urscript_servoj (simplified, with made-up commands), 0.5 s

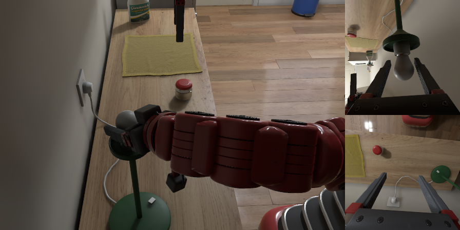R joints 50 35 -32 5 16 -39 20, 655 -168 370, 0 0 -100, 0 100 0, 80. L joints 43 21 -16 12 41 -30 -63, 776 152 345, 48 -71 -51, 83 56 2, 58. Torso joints 800. Camera 710 605 785, -4 -73 -68, -100 5 0
right: servoj([0.8813, 0.6157, -0.5584, 0.0861, 0.2772, -0.6737, 0.3441])
right: rq_move(0)
left: servoj([0.7499, 0.3672, -0.2842, 0.2104, 0.7125, -0.5277, -1.1026])
left: rq_move(69)
set_torso([0.800])

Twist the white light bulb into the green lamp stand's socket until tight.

right: servoj([0.8763, 0.6110, -0.5574, 0.0888, 0.2628, -0.6759, 0.3425])
left: servoj([0.4703, 0.1980, -0.4824, 0.4303, -0.3319, -0.4806, -0.6526])
set_torso([0.801])
